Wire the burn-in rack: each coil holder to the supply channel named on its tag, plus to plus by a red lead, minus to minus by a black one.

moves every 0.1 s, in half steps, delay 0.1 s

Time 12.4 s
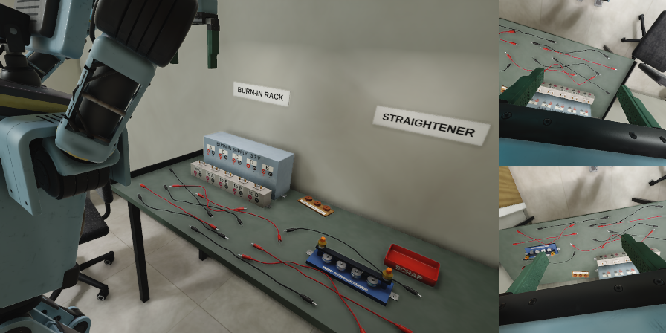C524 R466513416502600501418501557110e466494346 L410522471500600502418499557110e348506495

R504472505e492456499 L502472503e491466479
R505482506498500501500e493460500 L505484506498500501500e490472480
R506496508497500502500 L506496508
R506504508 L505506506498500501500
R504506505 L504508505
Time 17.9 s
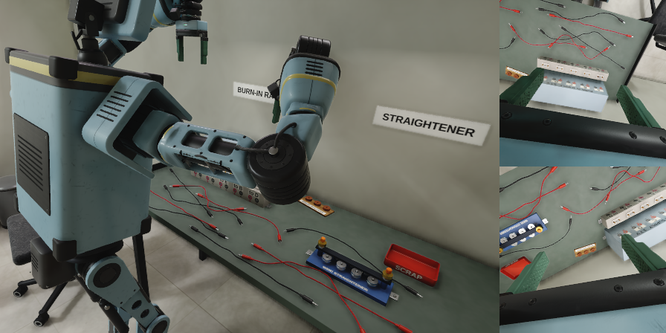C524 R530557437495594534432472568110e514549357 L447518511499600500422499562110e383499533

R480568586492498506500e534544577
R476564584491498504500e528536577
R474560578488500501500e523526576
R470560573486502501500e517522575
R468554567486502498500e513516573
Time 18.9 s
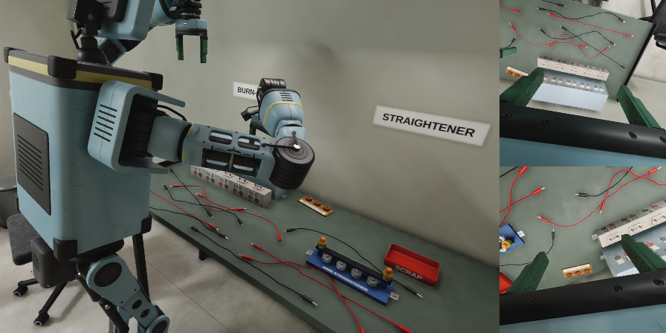C524 R514587475497599511433490574110e525563398 L447518510499600500422499562110e383498533

R476524531493500490500e498500544
R478522527493500490500e499498538
R481520522494500492500e497498532
R486512518497500492500e498498524
R490510513e499498518
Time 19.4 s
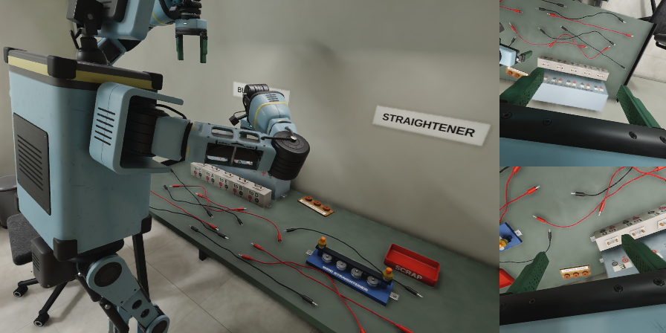C524 R508593483506600504433501574110e524562410 L447517510499600500422499562110e383498533

R493508508499500498500e500500513
R498500504499500498500
hold
hold
R497506502502500499460 L498512504500494500460
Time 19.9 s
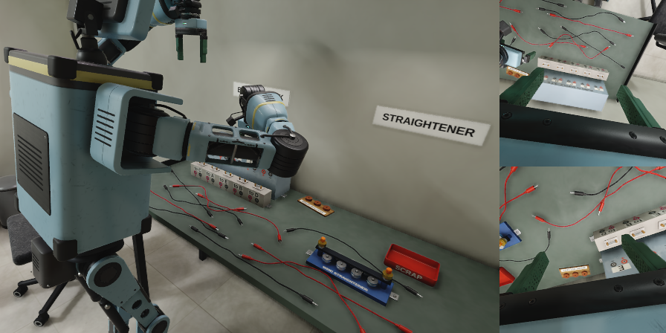C524 R507595485508600503433503574110e524562413 L447517510499600500422499562110e383498533

R495510504502502499460e500494497 L496526508501486502460e483496508
R492516506502504499460e500490500 L493542513504478502460e472488506
R492520509503506498460e500494503 L489554516504470502460e470492513
R489526508502508496460 L489566518504466502460
R490528510502508496463 L489570521505464504465
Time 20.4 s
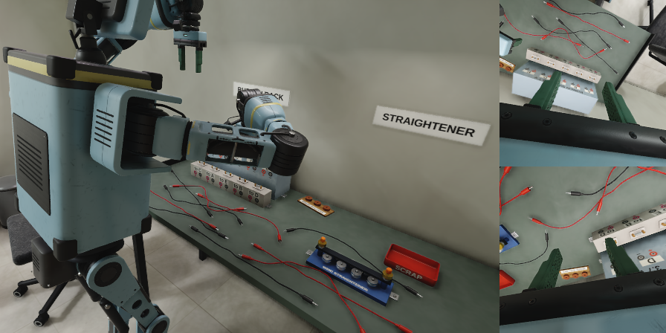C524 R505599486510599504436503576058e524561413 L445528513497600503411496546055e378497535

R490528510502508499500 L489568521505462504500
R490528510502508499500 L487570520505462504500
R490528510502506496500 L487570520505462504500e485512517
R487526510502506496500 L487570520505462504500
R487528510502508496500 L487570520505464504500
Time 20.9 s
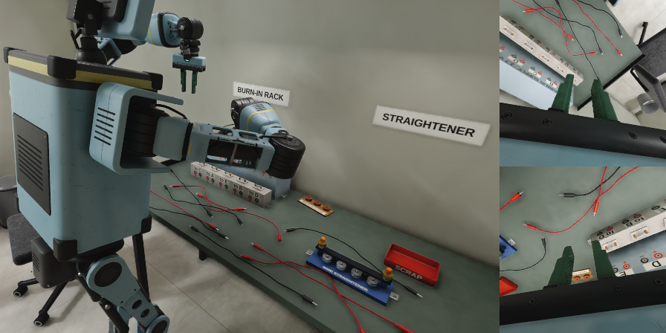C524 R502607489513599505441503581029e523565415 L441548519492599507401491510028e374502541

R488530511503508498500 L487572520505464504500
R490528510503508498500 L487570520507462502500
R489526508502508496500 L487568520506462501500
R487528510502506496500 L487570520504462502500e498516511
R488528511502506496500 L487570520505464504500
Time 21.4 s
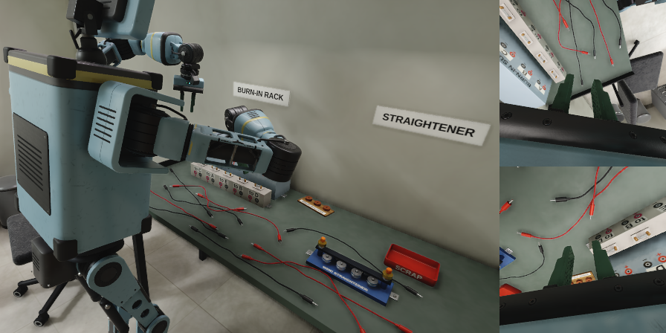C524 R498614491516598506448503585029e522569418 L438568524487599508404489474028e372507545

R490528510503508498500 L489570518505464504500
R489528508503508498500 L489570518505462504500
R489528508502508496500 L487570520505462504500
R490526510502508496500 L486570518507462502500
R490528510502506496500 L486570518507464502500e506522508
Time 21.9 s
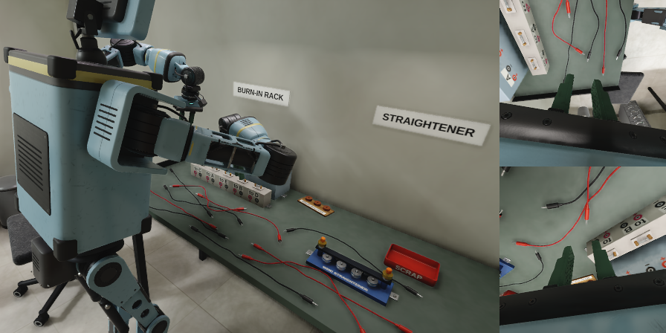C524 R495622494520598507454503589029e520573422 L434587530480598507420488441028e374513548

R492530509503506498500 L489570518504464502500e508524507
R494530505503508498500 L489570518504462502500
R495530504500508497500 L489570518505462504500
R497532502500508497500 L488570517505464504500
R500530503503508498500 L486570518507464502500
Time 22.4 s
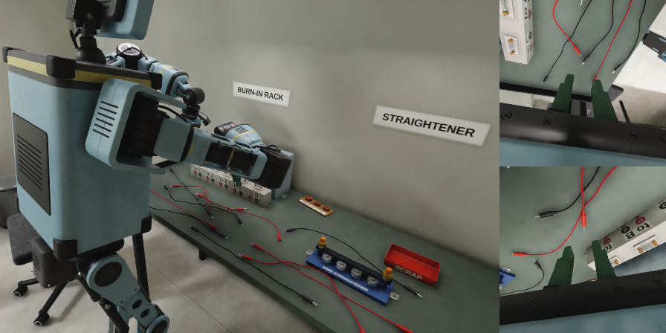C524 R493630496523597507460503592029e517577424 L430607534475597504446490416028e376521551

R498530501503506498500 L489570518507462502500
R498532501502506496500 L489570518505462504500
R500532503502508496500 L489570516504464502500e511536504
R500532503502508496500 L491572514506464501500e506546508
R498530501503508498500 L491572512507462502500e501560512
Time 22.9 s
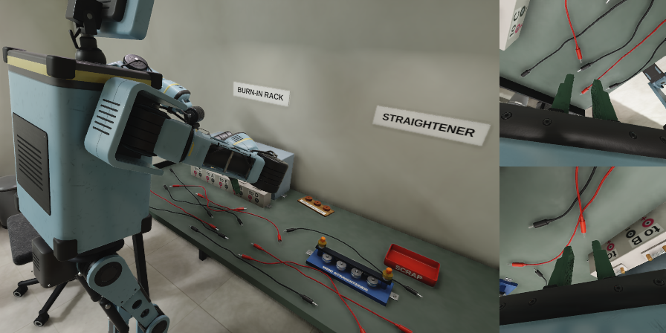C524 R493639496527596508467502594029e515581425 L427627539471596500480494402028e379532553

R498530501503508498500 L491572512505462504500
R500530503502506496500 L493568510505464504500
R498526501502506496500 L496562508504468502500e503548500
R498520501 L496548505503476500500e498542501
R500514500502502499500 L495532504503484500500e498526501
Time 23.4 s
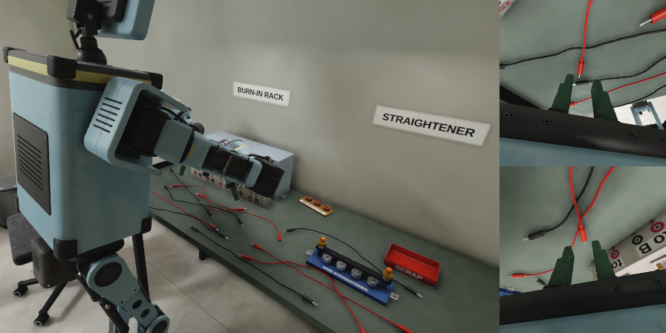C524 R493647497530595508473500596029e513586426 L425645542469595494513499401028e380547554

R500508500 L498516501
hold
hold
hold
R504508499500502500492 L497502500500500500492
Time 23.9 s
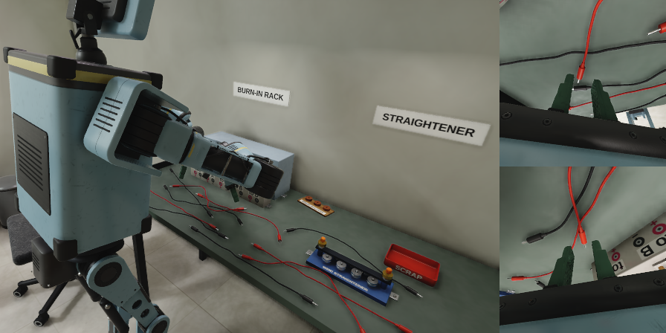C524 R493648497530595508474500596029e513587426 L425648542469595494518500402028e380550554

R510518500 L494506499
R515530503500502500500 L493514500
R518538504500502500500 L490518500e491520504
R517538502 L487520500e486524505
R512532503 L486520498500498500500e486522505
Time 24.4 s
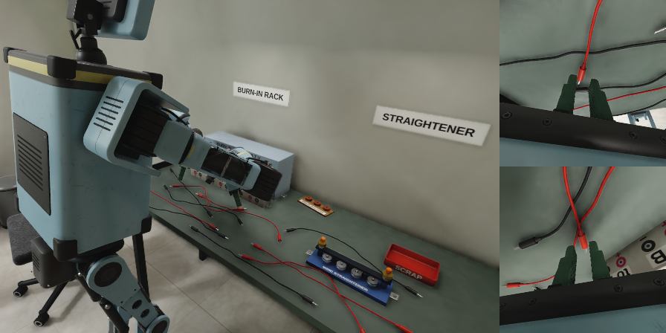C524 R496656497531595508476500597021e512589425 L423652542469595494518500402020e379553555

R507522502500502500500 L488520497e491518502
R503516500 L488522497e494516502
R501506504 L490518500
R498504507 L492520499
R495500514 L494516499
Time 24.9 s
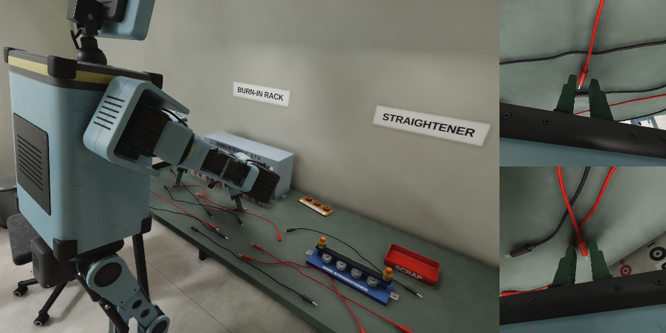C524 R498660498530595507476500597021e511591425 L420657541469595494519500402020e376557556

R495500516 L497514500
R497502515 L498512501
R497504512 L500512500
R498508507 L500512500
R500510503 L500510500
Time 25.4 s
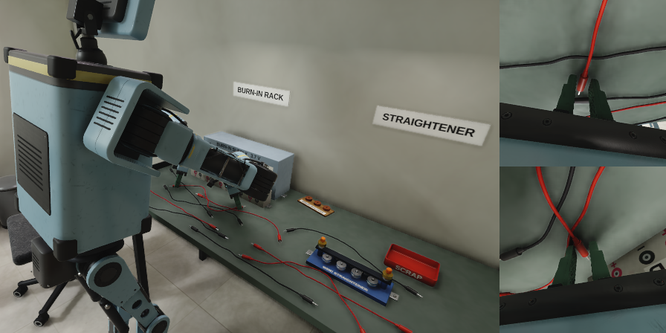C524 R497661502531595507476500597021e509591429 L419661541469595494519500402020e377560555

R500510500 L500508500
R500512500
hold
R500512500501500502479 L500504500500500500480
hold
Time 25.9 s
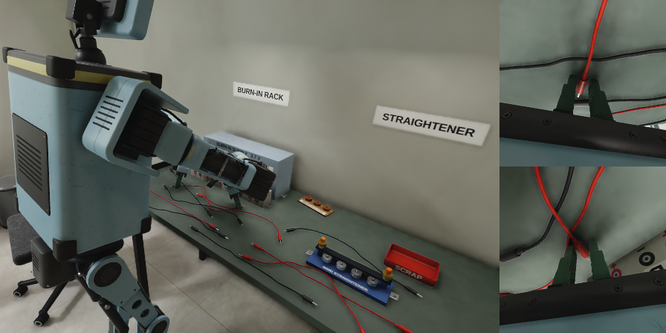C524 R497661502531595507476501597020e508591430 L419662541469595494519500402020e377561555

hold
L501504502
hold
hold
hold
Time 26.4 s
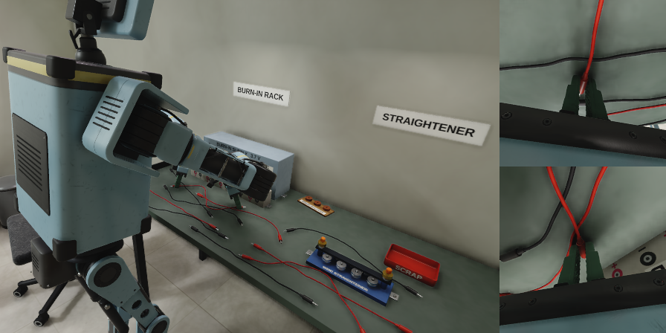C524 R497661502531595507476501597010e509591429 L419662541469595494519500402010e377561555

hold
R498504504501498502500 L500496503502506499500
R495492506501496502500 L501486504502514499500
R493476508504492502500 L502468506502522496500
R493458508503492500500 L501454504504530495500
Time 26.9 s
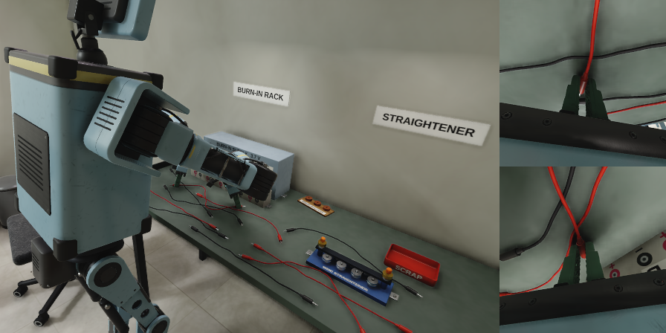C524 R496660503530595508474500597010e509591430 L419660542470595497511500401010e377560555

R490448507501492502500 L501448504504534495500
R486444511501490502500 L502446506502536496500
R482440516501488502500 L504442512502538496500
R477436520501490502500 L507438515504538495500
R476434521501490502500 L508436514504536495500e486446501
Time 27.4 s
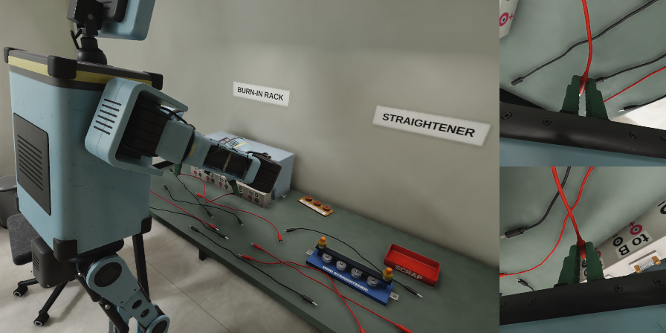C524 R492644506528595513465498594010e512585431 L420644544476597509477504403010e373548557

R474434522500490500500 L508436517504538495500
R469442526502490499500 L509442521504538495500
R461454532501490502500 L508454524504536495500
R454466538501490502500 L507468530504536495500
R446476541501488502500 L508478534504538495500
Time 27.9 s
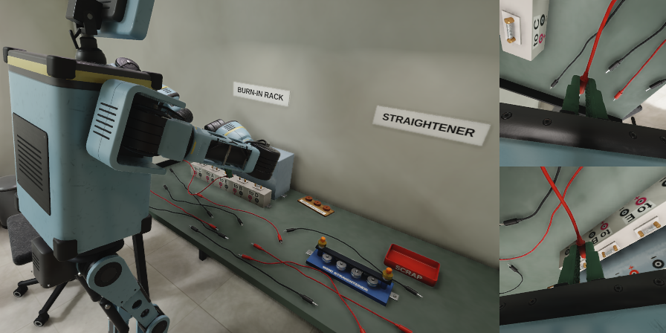C524 R483629514526595517456496590010e511578438 L422629550487597519445509417010e367535558

R442486542501488502500e466504548 L506484538504538495500
R438488545503490500500 L506486538504538495500
R438488545503490500500 L508488537505536494500
R438488545503490500500 L508488537505536494500e464512509
R438488545501490502500 L507488535504538495500e460516510
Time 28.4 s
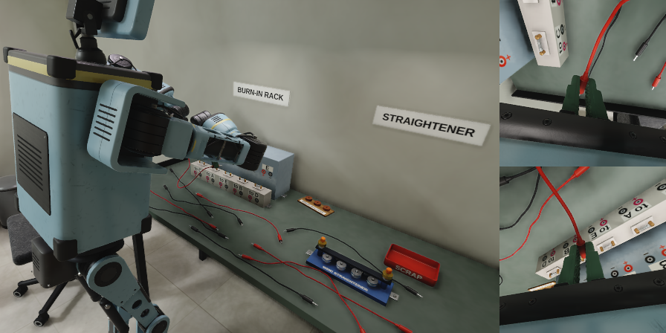C524 R467624526524595521447495585010e502578452 L424624560500597526420515442010e360533559

R438488545501490502500 L505488536504538495500
R437486546504490502500 L508486537505538494500
R438490545503490500500 L509488536504536495500
R446498541501488502500 L510492533504536495500
R454508538501488502500 L513494530504536495500
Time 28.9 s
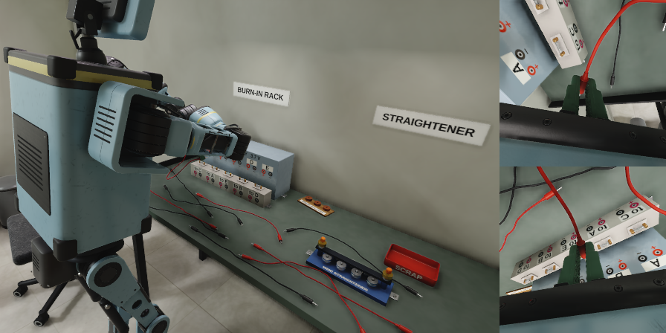C524 R450621538520595525439492579010e489575465 L426621570516595525406522476010e350535561

R470530530502490499500 L519504521505536496500
R486552521500490497500 L525512513505534496500
R499564516499490498500e482530499 L527522512508536497500
R507570512501490502500 L527526512505536494500
R508574511503490500500 L526526511504536495500
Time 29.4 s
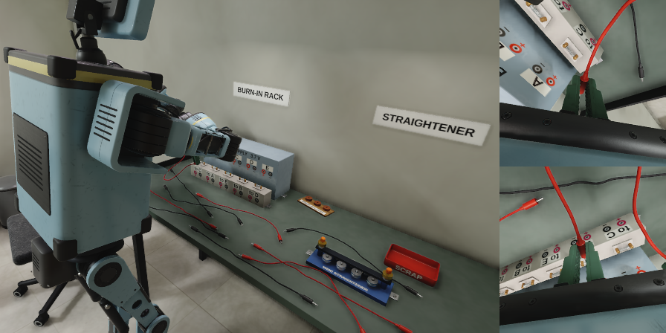C524 R445633545517595527431491572010e482578468 L432624575528593522404527511010e347538562

R508574511503490500500 L526524511504538495500e511516502
R508568511502490503500 L528522511504538495500
R507562510501490502500 L528522511504538495500
R507548510503490500500 L527516509502536493500
R506538508503492500500 L524512509504532495500
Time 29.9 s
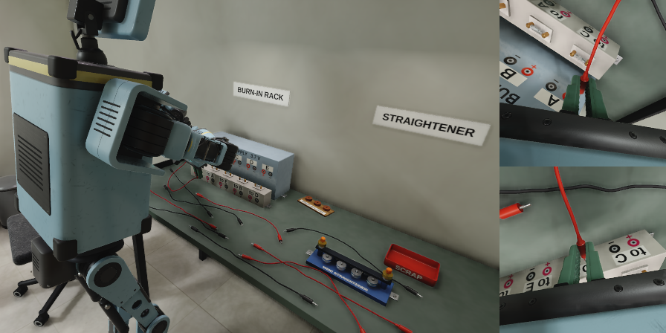C524 R447652548513594531425489565010e479586466 L440631578539591512416531544010e350544562

R505526506501494502500 L519508508504524495500
R501516504501496502500 L514506505502516496500
R501508502 L506504501502508499500
R500502500
hold
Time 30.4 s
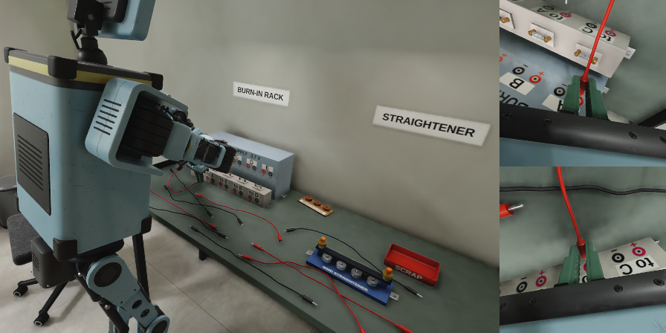C524 R448657549511594533422488562010e478588465 L443632580544590507425532558010e352549562

L500500500
hold
R504500505499498498500 L504502505498502501500
R507500510 L507502510
R508500514 L507504510
R507500512 L506504511500500503500
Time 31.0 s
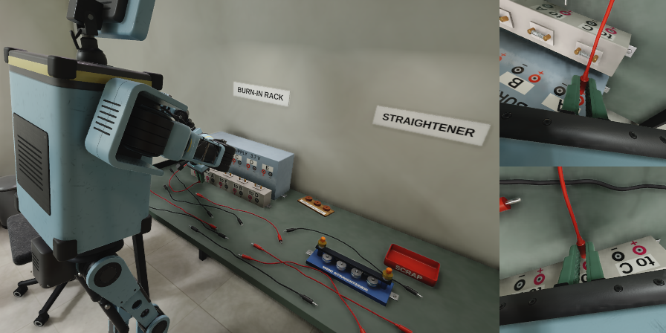C524 R449657550512594532422489561010e477588466 L444633581543590506426532559010e353549562

R508500511 L507502512
R510500510 L508500511
R507500510 L510500510
R507500510 L507500510
R507500510
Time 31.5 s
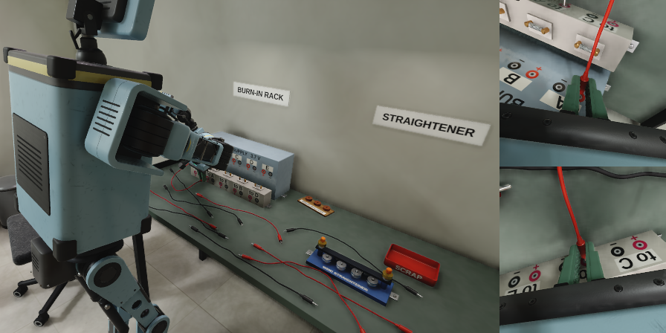C524 R450656553512594532422489561010e476587467 L446633583542591505425531559010e356551562

R505502506
hold
hold
R510502513 L510502510
R515502519 L515502516502498499500
R519502521503498498500 L517502519505498496500
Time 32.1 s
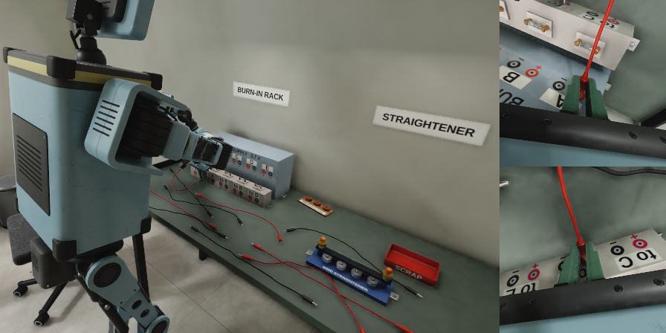C524 R451656554511594531422489561010e475587468 L446633584542591505425531559010e357551562

R519502525506498495500 L519502525505500494500
R519502525 L518502524505500494500
R522502529509500496500 L521502527
R522502529 L521502527
hold
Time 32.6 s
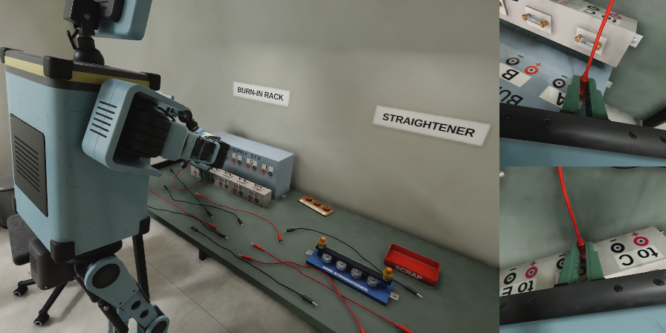C524 R452656555512594532421490561010e473586469 L447633585543590507426531559010e358553561

R517502522506500498500 L516502521
R513502517504500499500 L512502516503498498500
R508502511503498500500 L507500510500498500500
R505502506501498502500 L505500504
L505500504499500498500
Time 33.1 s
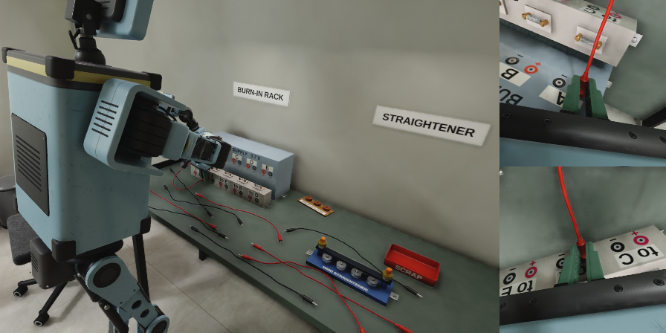C524 R452656555511594532421489561010e474586469 L448633586542591506425531559010e358552561

R505502506502500499500
hold
hold
L506500505
R506502508 L508500507
R511502514503500498500 L513500513502500496500
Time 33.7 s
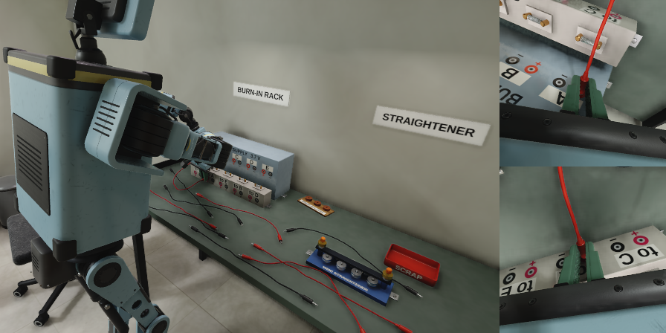C524 R452656555511594532421489561010e474586469 L448633586542591505425531559010e357552561

R517502522505500496500 L519500521504500495500
R523502530506500495500 L525500529505500494500
R528502537 L529500535
R528502537 L531500537
L528502534508498494500
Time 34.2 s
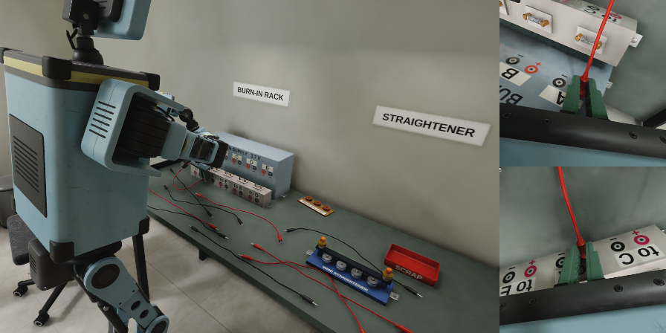C524 R453656556513594531421490561010e472586470 L448633586542591505426531559010e359554561

R519502525 L520502523505498494500e506490498
R513502517507500500500 L515500516504498495500e500490500
R507500510503500500500 L509500508502498496500e494494499
R504500505 L504500502500498497500e493496500
R502500503503500500500 L504500502e496496501
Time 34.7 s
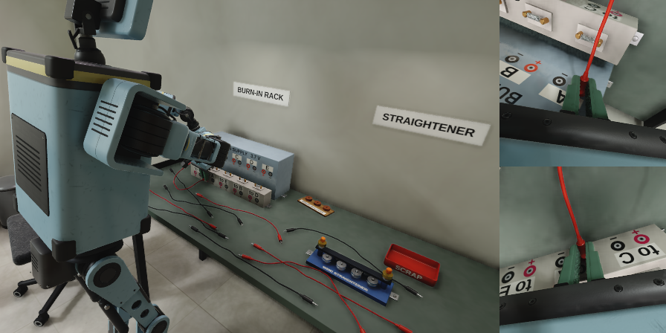C524 R453656556512594531421490561010e473585469 L448633586542591505426531559010e359552561

L504500502
hold
L504500502502500499500
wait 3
R502500503
R508500511502500499500 L509500508503498498500
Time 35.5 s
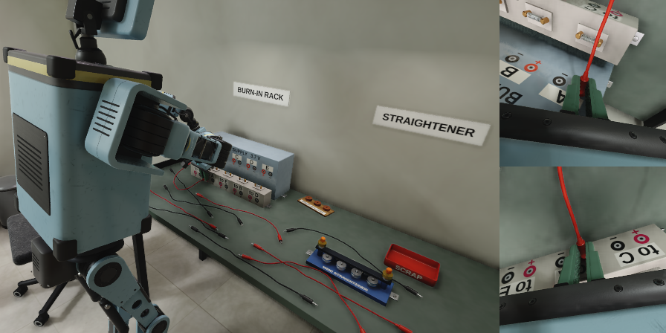C524 R453656556512594532421489561010e474586469 L448633586542590505426531559010e358552561

R516500521505500496500 L516500518506498495500
R523502530 L525502529
R529502538508500497500 L529502535505500494500
R530502540 L529502538
R528502537 L529502535
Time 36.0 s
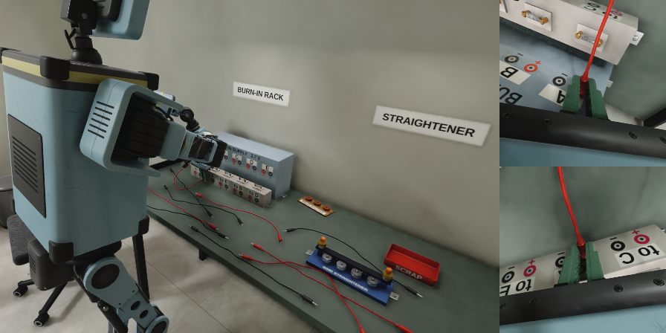C524 R453656556512594531421490561010e471585470 L448633586542591506426531559010e360554560

R522502529509500498500 L522502526505498494500
R515502519507500500500 L513502517504498495500
R507502510504500499500e507508492 L508502507502498496500
R501500502503500500500 L503500500500498497500
R501500502 L502500499
